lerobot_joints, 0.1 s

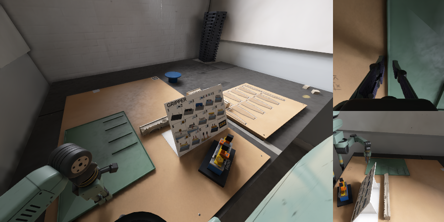R joints -91 91 82 145 81 95 34, 482 87 48, -3 0 -100, 100 2 -3, 21. Torso joints 606. Base. Camera 230 -45 576, 67 -41 -62, -52 -86 0
{"j1.pos": -90.9, "j2.pos": 91.3, "j3.pos": 81.6, "j4.pos": 145.4, "j5.pos": 80.7, "j6.pos": 94.8, "j7.pos": 33.9, "grip.pos": 18, "t1.pos": 605.7, "forward.pos": 0.0, "left.pos": 0.0, "turn_left.pos": 0.0}

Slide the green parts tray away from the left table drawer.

{"j1.pos": -91.1, "j2.pos": 90.4, "j3.pos": 84.5, "j4.pos": 145.9, "j5.pos": 83.8, "j6.pos": 93.8, "j7.pos": 33.9, "grip.pos": 18, "t1.pos": 605.8, "forward.pos": 0.0, "left.pos": 0.0, "turn_left.pos": 0.0}
